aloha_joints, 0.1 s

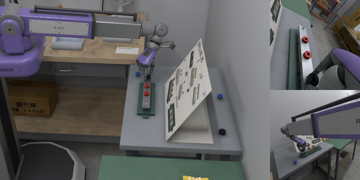R joints -6 82 194 -25 -109 136, 654 -19 906, 1 0 -100, -67 -75 0, 6, tips 14 29 122, 15 66 123, 7 33 70, -8 28 65, -16 31 56. Torso joints 696. Base. Camera 510 -1499 1844, 5 82 -57, 100 -5 1
[-0.111, 1.440, 0.194, -0.442, -1.909, 2.365, 0.06, 0.014, 0.029, 0.122, 0.015, 0.066, 0.123, 0.007, 0.033, 0.070, -0.008, 0.028, 0.065, -0.016, 0.031, 0.056, 0.696, 0.000, 0.000, 0.000]

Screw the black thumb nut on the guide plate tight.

[-0.089, 1.442, 0.211, -0.367, -1.981, 2.509, 0.00, 0.017, 0.047, 0.116, 0.018, 0.047, 0.118, 0.007, 0.032, 0.070, -0.008, 0.029, 0.063, -0.016, 0.031, 0.057, 0.696, 0.000, 0.000, 0.000]
